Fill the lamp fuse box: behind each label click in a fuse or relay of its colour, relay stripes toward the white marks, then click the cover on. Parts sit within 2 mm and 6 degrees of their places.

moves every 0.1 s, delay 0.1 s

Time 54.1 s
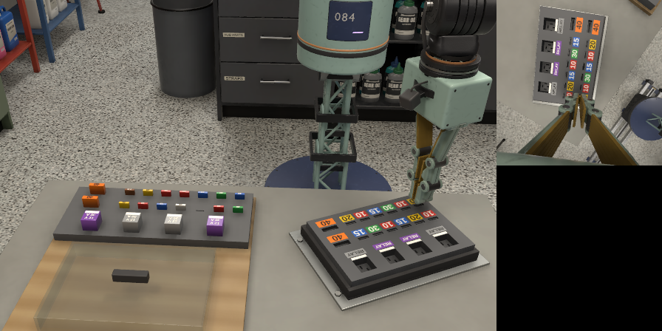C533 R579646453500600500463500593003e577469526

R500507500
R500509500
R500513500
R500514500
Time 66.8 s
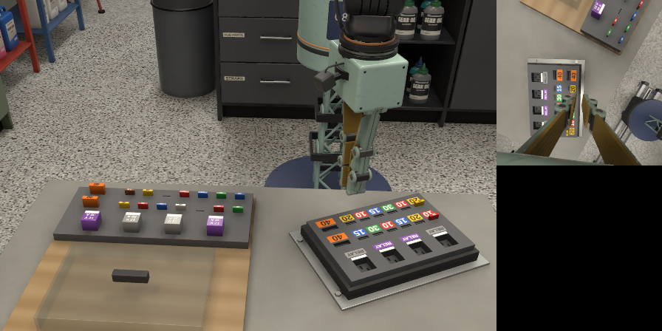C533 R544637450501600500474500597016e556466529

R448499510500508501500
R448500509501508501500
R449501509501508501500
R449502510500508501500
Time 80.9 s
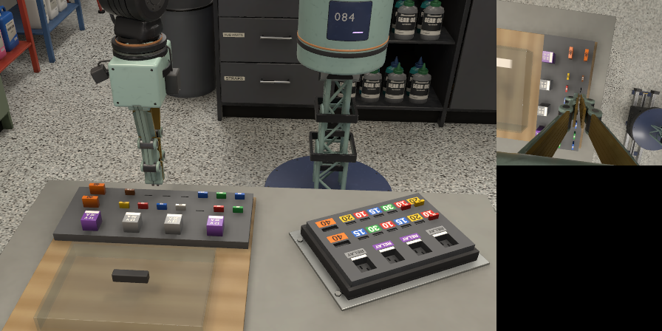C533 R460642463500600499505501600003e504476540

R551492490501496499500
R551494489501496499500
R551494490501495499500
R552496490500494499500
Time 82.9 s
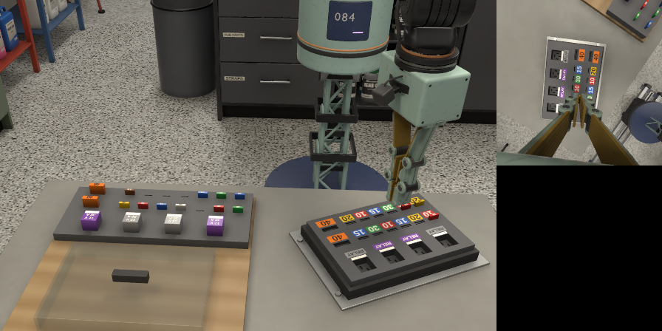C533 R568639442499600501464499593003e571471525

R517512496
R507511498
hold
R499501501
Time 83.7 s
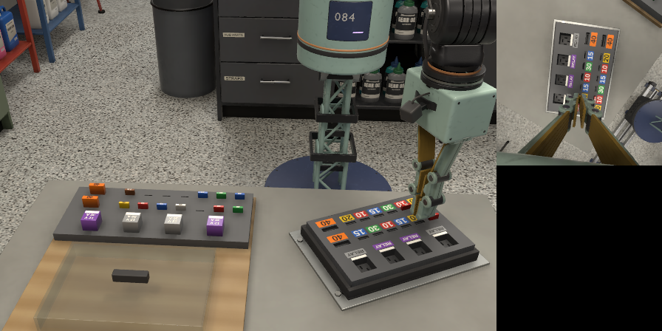C533 R577645441500600500463500593003e576476523

R500508500
R500508501
R500508500
R500510500
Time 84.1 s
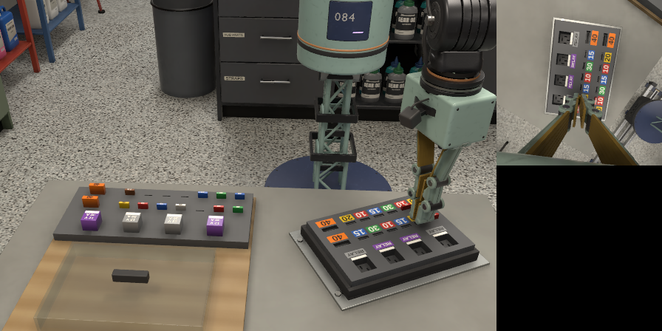C533 R577647440500600500463500593004e576478522

R500513500
R500515500
R500515500
R500512500
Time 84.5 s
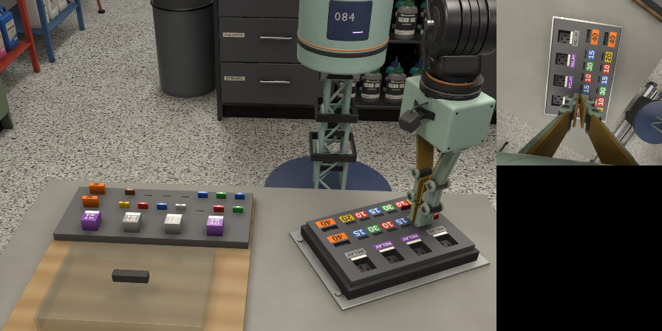C533 R577649440500600500463500593004e576479521

R500506500
R500500500
R500498500
hold
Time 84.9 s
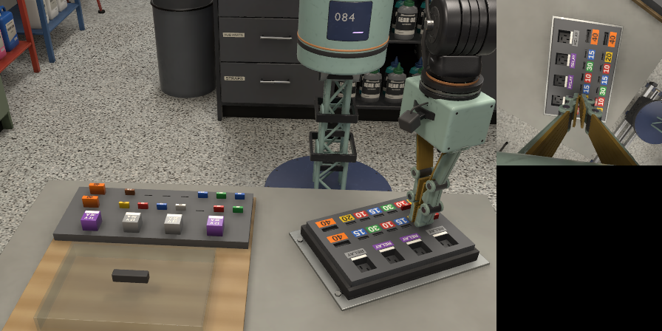C533 R577649440500600500463500593003e576479522

hold
R500498500500500500510
hold
hold
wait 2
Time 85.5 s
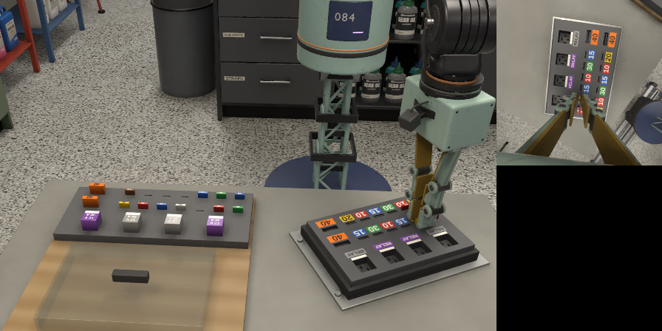C533 R577648440500600500463500593016e576478522

hold
R500496500
R500489500
R492482502
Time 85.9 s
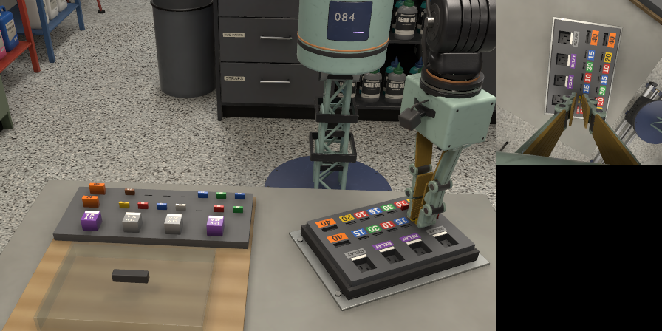C533 R577647440500600500463500593016e576478522

R478480506500501500500
R463482509500502500500
R454487511500504500500
R450492512501506500500
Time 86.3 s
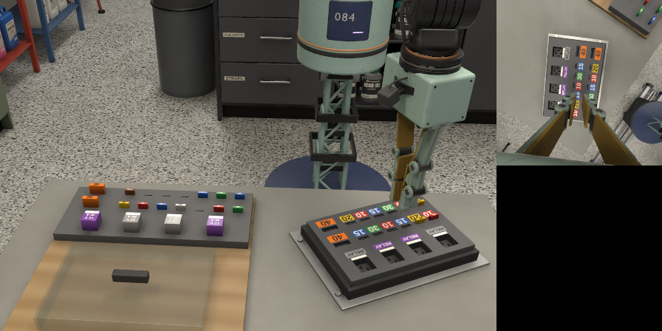C533 R563639444500600499466501594016e567469526

R449495513501507500500
R450497514501508500500
R450498513501509500500
R449498513501509501500
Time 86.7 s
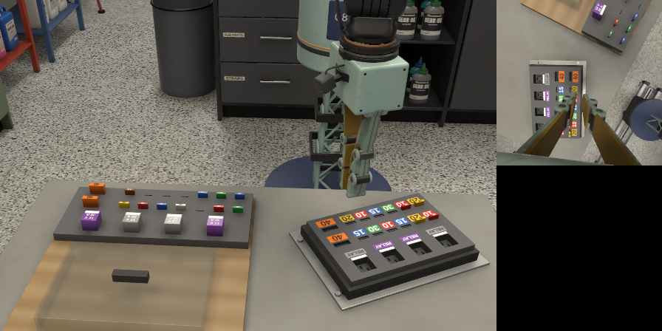C533 R541637449501600500478501598016e552466529

R449499513501509501500
R450501513500509501500
R449503513500509501500
R449503513500509501500
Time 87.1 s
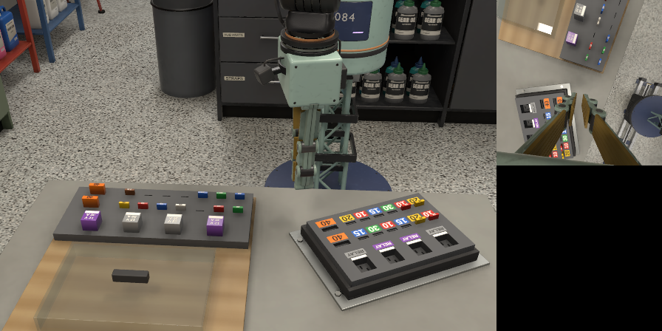C533 R522637454501600500490500599016e541466532

R450504512500508501500
R451507512501507501500
R452510512501506501500
R457513511500505502500
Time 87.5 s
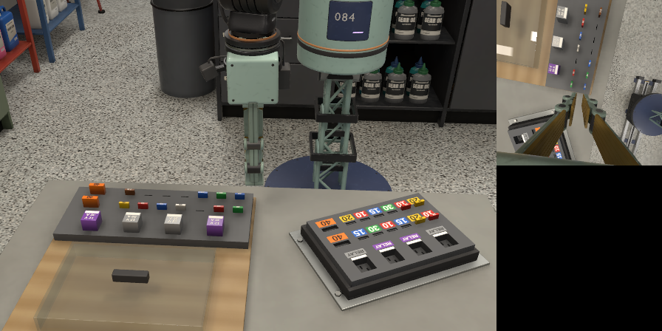C533 R500640459501600500502500600016e527468534

R467514509500503502500
R479514505500502501500
R490513502
R497508501
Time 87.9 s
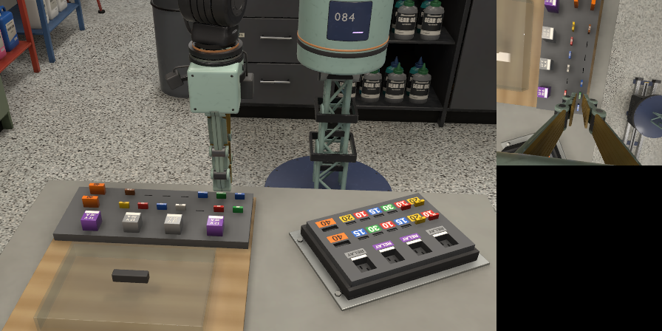C533 R487646462502600500506500600016e517473535

R500503500
hold
hold
hold
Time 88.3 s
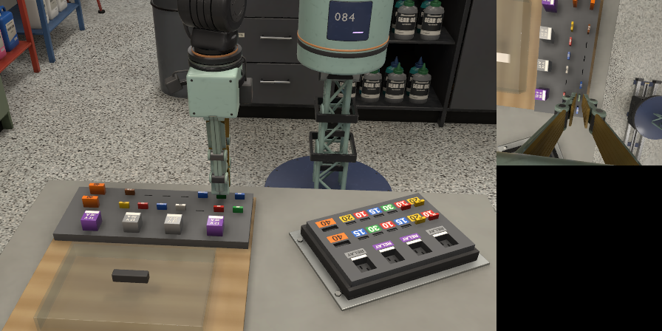C533 R487647462501600500506500600016e516475535

R500505500
R500511500
R500511500
R500507500
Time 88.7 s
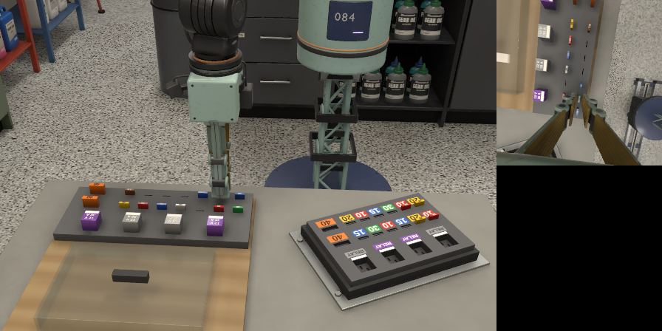C533 R487650462501600500506500600016e516476534

hold
hold
hold
R501500500500500501484
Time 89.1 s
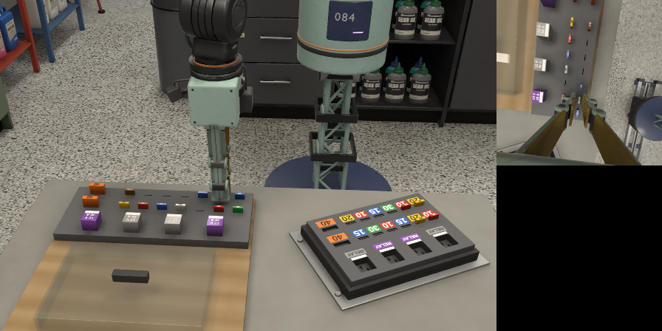C533 R487651462500600500506500600016e516477534

hold
R500500500500500500500
hold
hold
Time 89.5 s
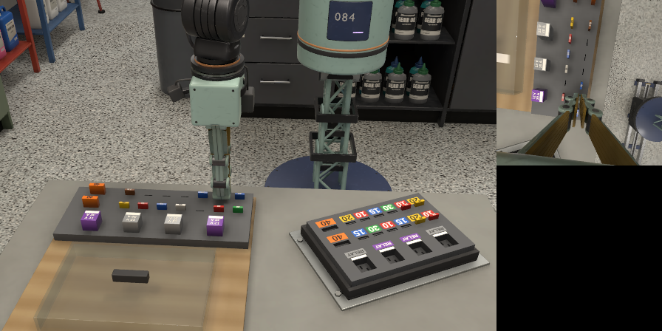C533 R487651462500600500506500600004e517477534

hold
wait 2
R500490500
R502480500
R514474498500499500500
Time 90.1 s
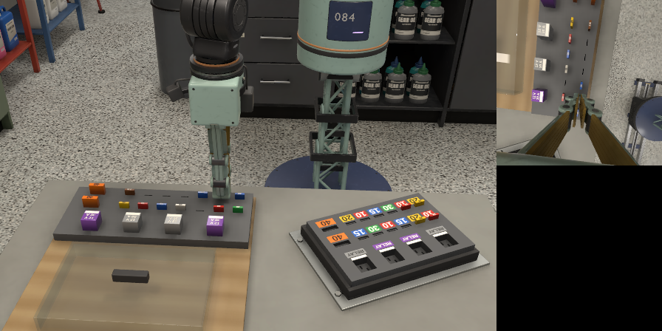C533 R487650462500600500506500600003e517476534

R528476494500497500500
R541481492501496500500
R548485490501494500500
R551492490501492500500
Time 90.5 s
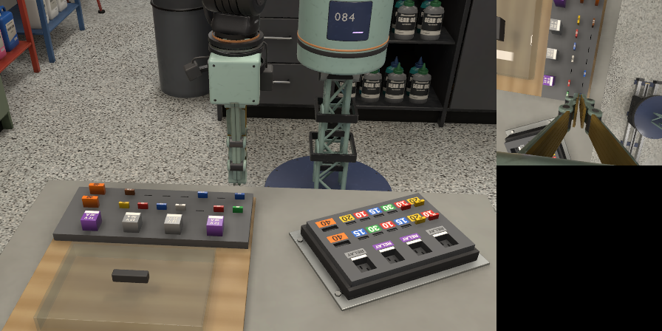C533 R497640460500600499502501600003e525467536

R551494490501491499500
R551495490501490499500
R552496490500490499500
R552499490500490499500
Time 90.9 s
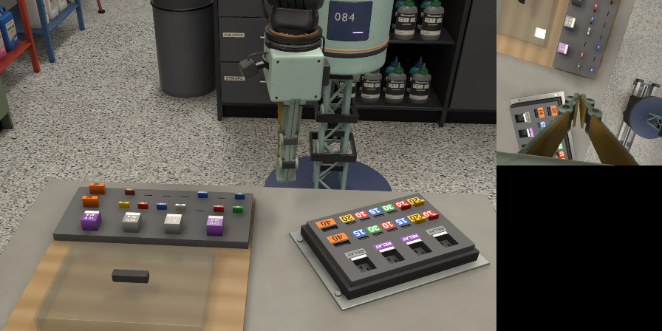C533 R520636456499600500489500599003e539464533

R551500490500490499500
R551502490500490498500
R552504490500490498500
R550507490500492499500
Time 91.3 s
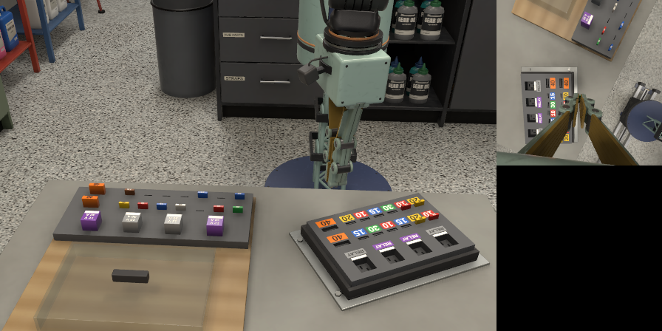C533 R545636452499600501472499596003e557465529

R547509491499493499500
R538512492499495499500
R528514494499497499500
R516514497
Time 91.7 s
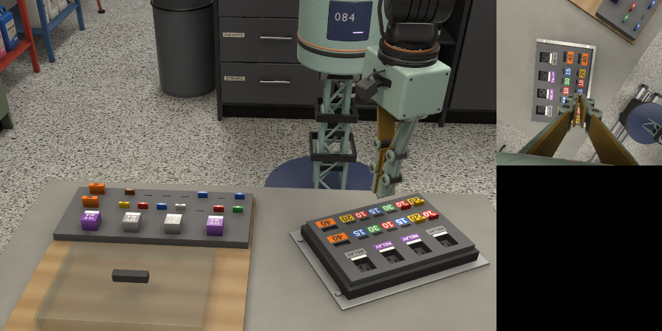C533 R562640449499600500464499593003e567468527

R506511499
R501505500
hold
hold
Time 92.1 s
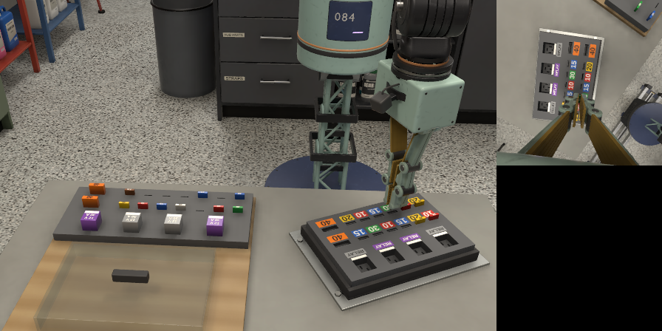C533 R566645448499600500463500593003e569471525

hold
R499503500
R499507500
R499508500
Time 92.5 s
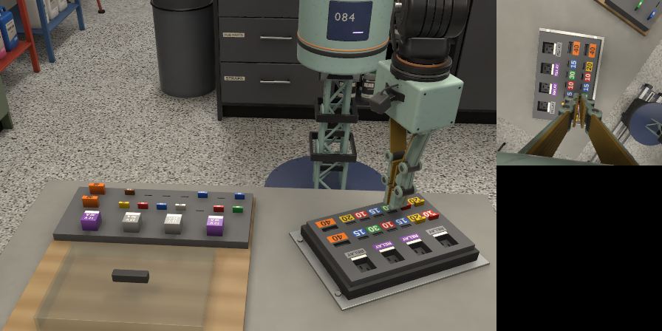C533 R566645448500600500463500593003e569471525

R500507500
R500507500
R500510500
R500513500
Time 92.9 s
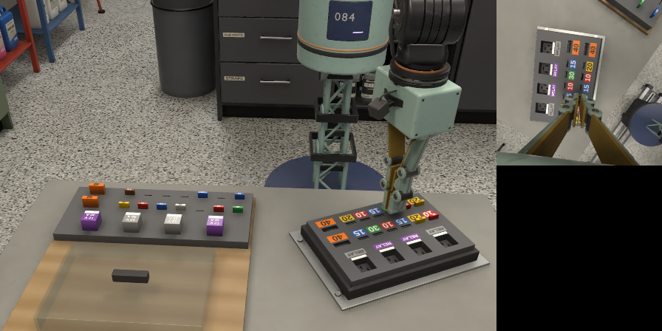C533 R566648448500600500463500593004e569473524

R500514500
R500515500
hold
R500505500
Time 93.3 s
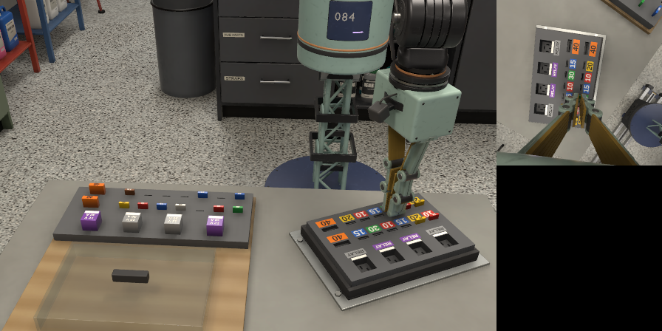C533 R566649448499600500463500593004e569474524

R500499500
R500498500
hold
hold
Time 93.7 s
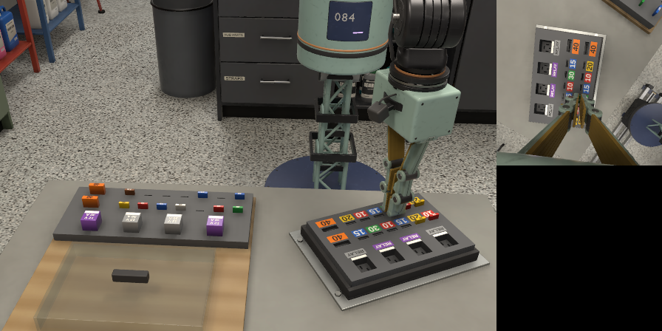C533 R566649448500600500463500593003e569474524

R500499500
R500500500500500500510
hold
hold
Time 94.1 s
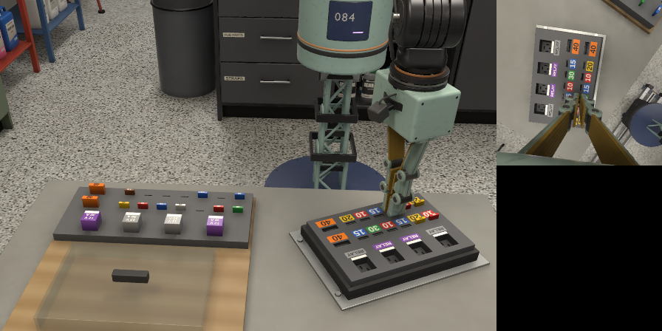C533 R566649448500600500463500593004e569474524

hold
R500499500
R500491500
R497483500
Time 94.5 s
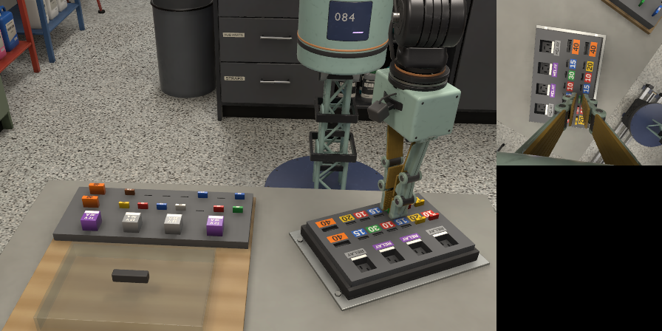C533 R566648448500600500463500593016e569474524

R485479503500501500500
R471481505
R459485507501503499500
R453489509501505499500
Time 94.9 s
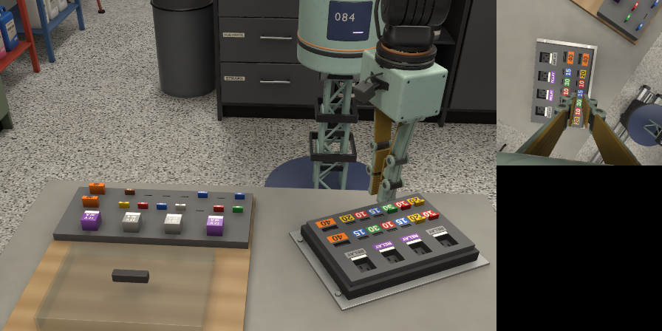C533 R558640449500600499464501593016e565467527

R450494509501507500500
R450495509500508500500
R450497509500508501500
R449498509501509501500
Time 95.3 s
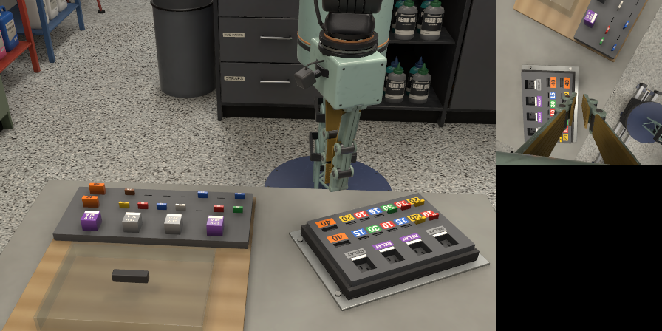C533 R536637453501600499474501597016e551465530

R450500509501509501500
R450502509500509501500
R451502509500509501500
R450502509500509501500
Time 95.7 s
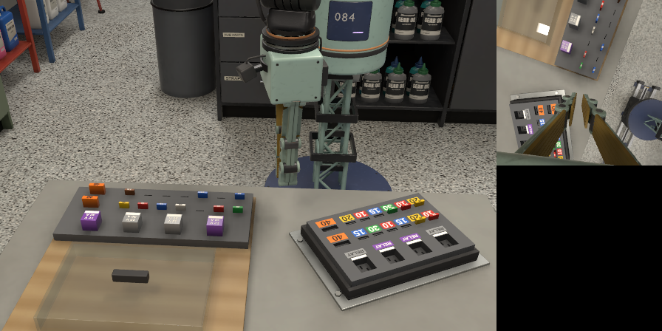C533 R514637457501600500488500599016e537465533

R450504508500509501500
R451505509500508501500
R452508509500507501500
R454511508500506502500
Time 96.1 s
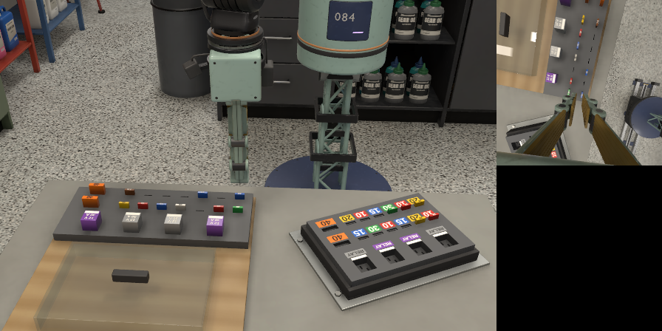C533 R493639460501600500501500600016e523468536

R463514507500504502500
R473515505
R485514503500501501500
R495511501
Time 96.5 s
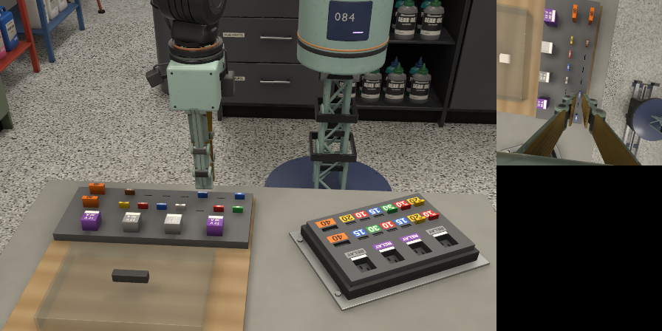C533 R478645463501600501506499600016e512474537

hold
hold
R500500499
hold
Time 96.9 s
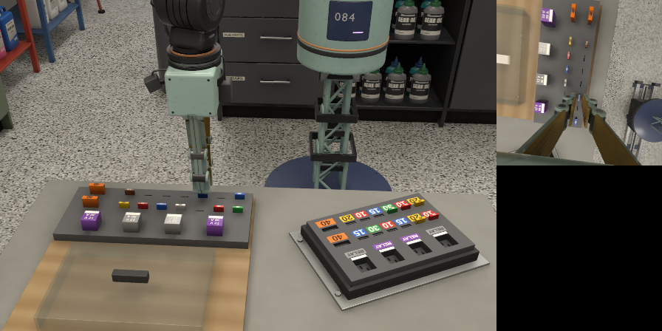C533 R478647463500600500506500600016e511476536

hold
hold
R500506500
R500511500
R500511500
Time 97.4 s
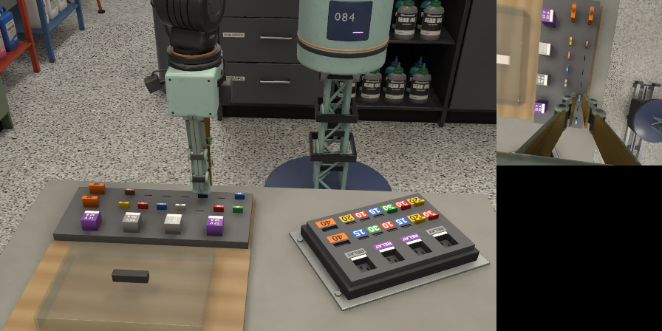C533 R478648463500600500506500600016e511478535

R500507500
hold
hold
hold
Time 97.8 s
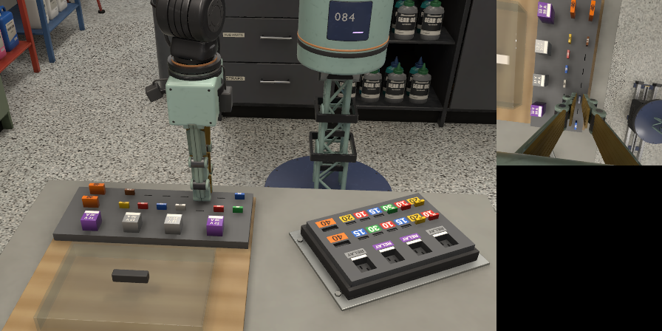C533 R478651463500600500506500600016e511480535

R500500500500500500484
hold
hold
hold
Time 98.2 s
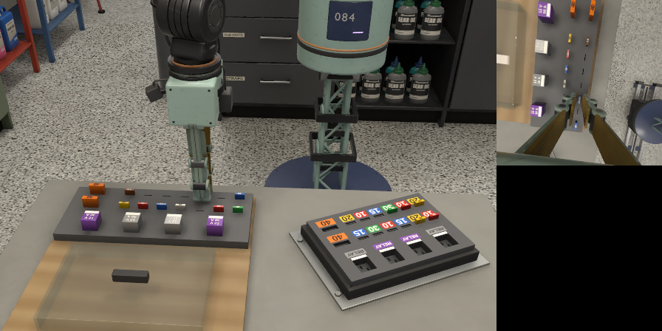C533 R478651463500600500506500600012e511480535

hold
hold
hold
hold
R500490500
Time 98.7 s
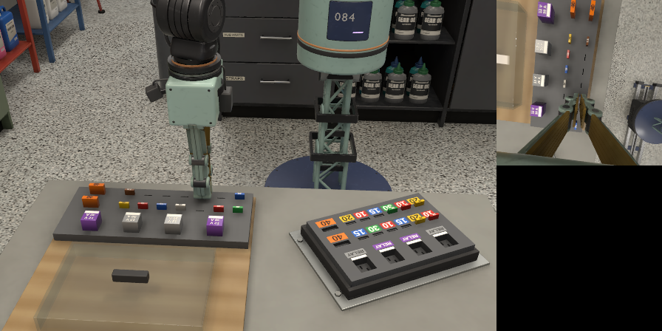C533 R478651463500600500506500600003e511480535

R503480500
R515474496500499500500
R530477492500498500500
R542482488501496500500
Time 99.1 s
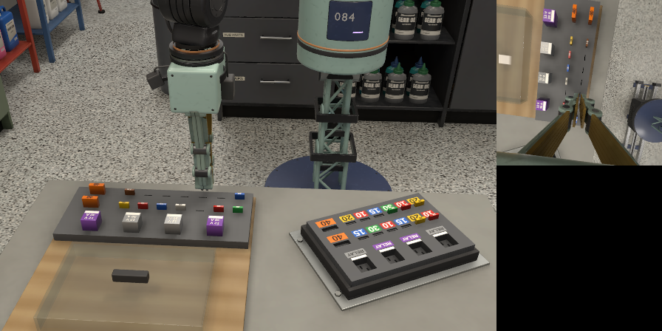C533 R482643462500600499505501600003e516472537

R548487487501495500500
R551492485501494500500
R552494485501493499500
R552495485500492499500
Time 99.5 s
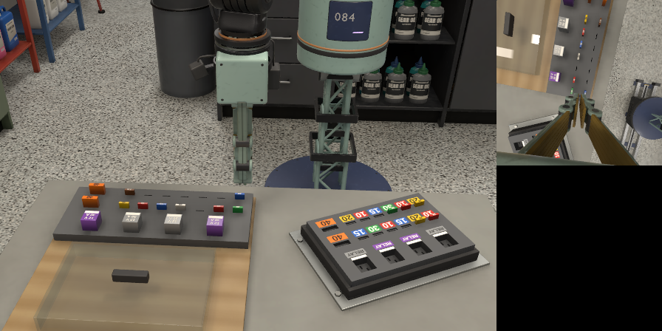C533 R500638457499600500499500600003e527468534

R552497485500491499500
R552498486500490499500
R552499485500490499500
R552500485500491499500
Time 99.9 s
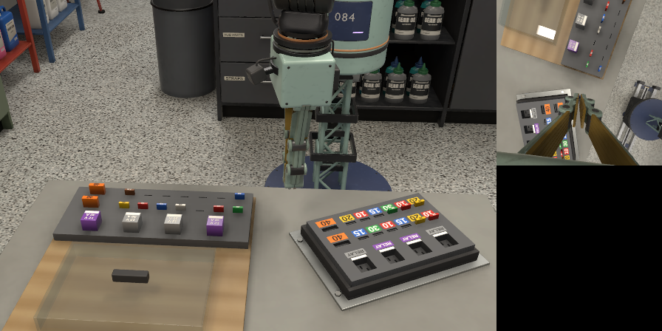C533 R523636451499600501485499599003e542467531

R552501485499491499500
R552503486499492499500
R551504486500492498500
R550507485500493498500
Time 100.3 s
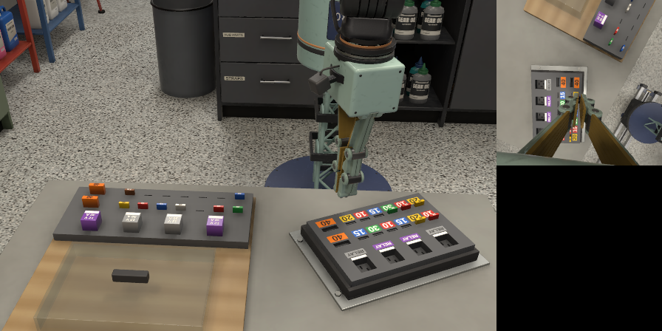C533 R548637444499600500471499596003e560470526

R548509486499495499500
R540512489499496499500
R530514492
R516514495499499499500
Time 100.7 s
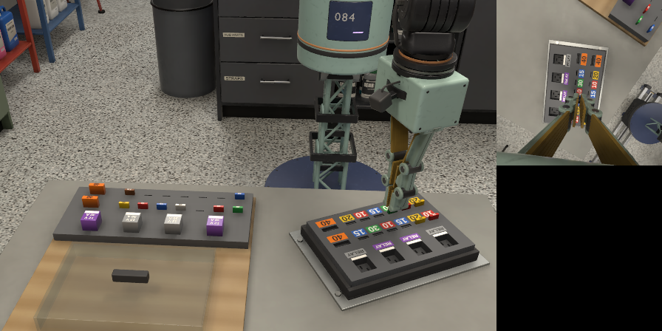C533 R566640439499600501464499593003e569474524

R506510498
R500505500
hold
hold
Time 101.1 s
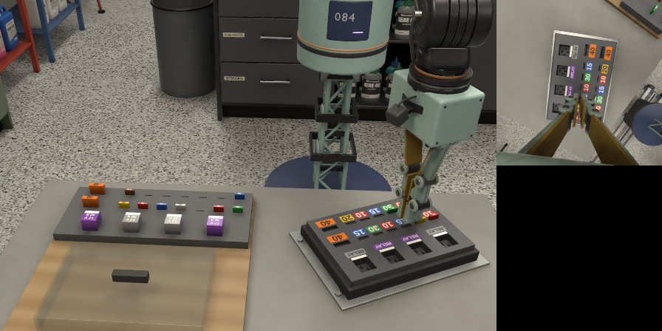C533 R570645438500600500463500593003e571478522

R500500500
R500501500
R500504500
R500507500
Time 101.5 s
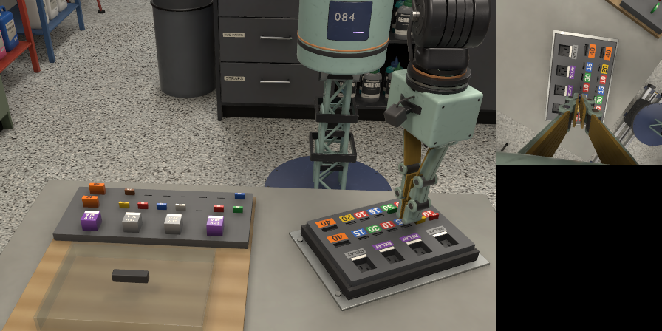C533 R570645438500600500463500593003e571478522

R500508500
R500506500
R500507500
R500511500
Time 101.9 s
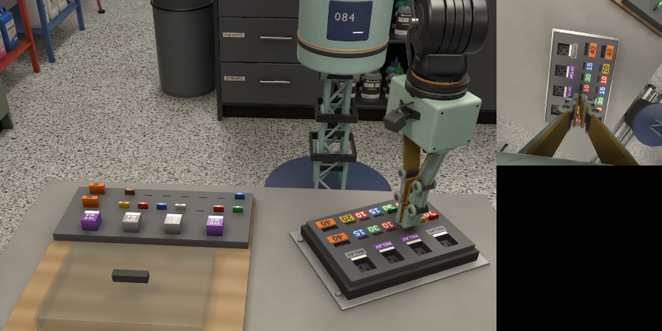C533 R570647438500600500463500593003e572480521

R500513500
R500516500
R500514500
R500513500
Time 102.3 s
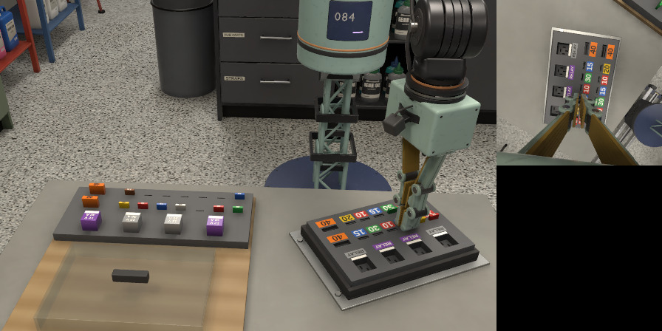C533 R570649438500600500463500593003e571481521

R500507500
R500501500
R500500500
R500499500
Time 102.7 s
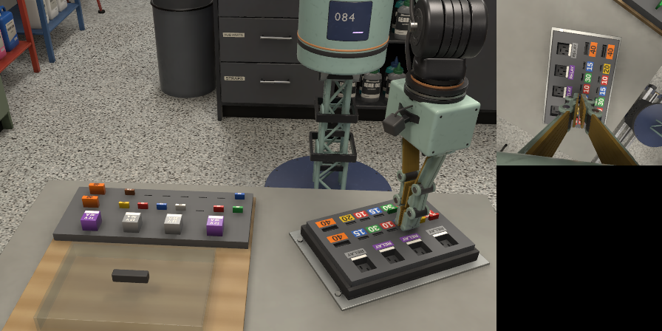C533 R570649438500600500463500593003e571480521

hold
hold
hold
R500499500500500500510
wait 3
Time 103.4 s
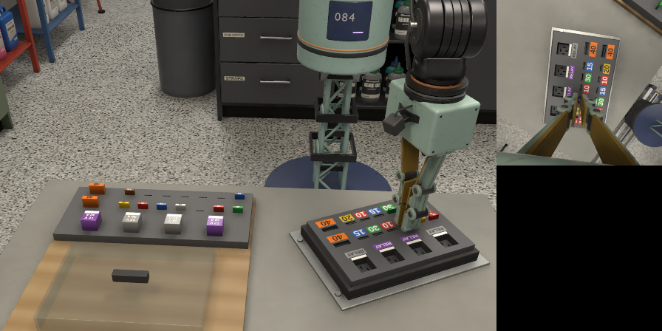C533 R570649438500600500463500593016e571480521

R500499500
R500493500
R498485501
R486480505500501500500
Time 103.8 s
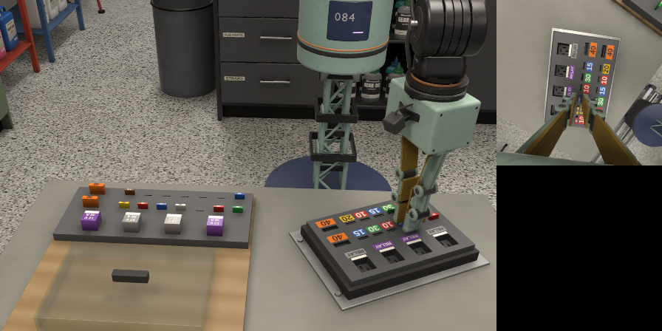C533 R570647438500600500463500593016e571478522

R472480509500502500500
R461484513500504499500
R455489515501506499500
R452494516501508500500
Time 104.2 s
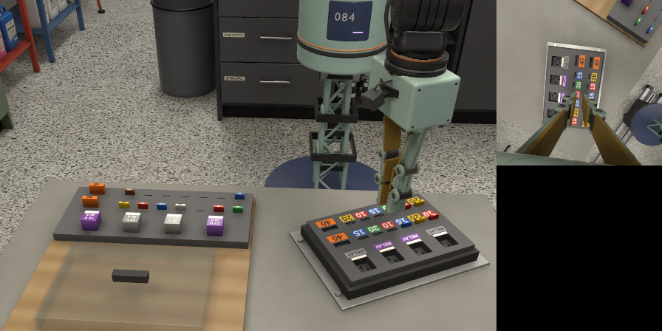C533 R557639442500600499467501595016e561470526

R452496516501509500500
R452497516501510501500
R451499516501510501500
R452501516501510501500
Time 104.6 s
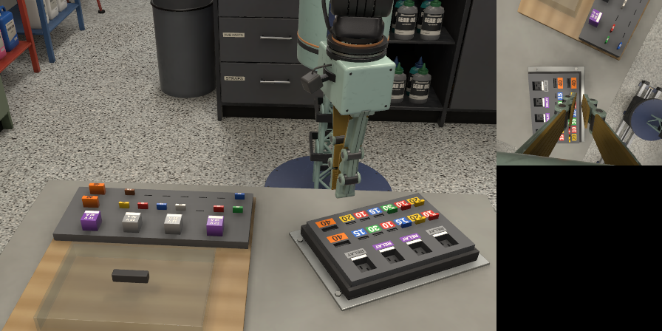C533 R536637449501600500481500598016e548467530

R452501516500511501500
R452503516500510501500
R453506516501509501500
R454508515501508501500
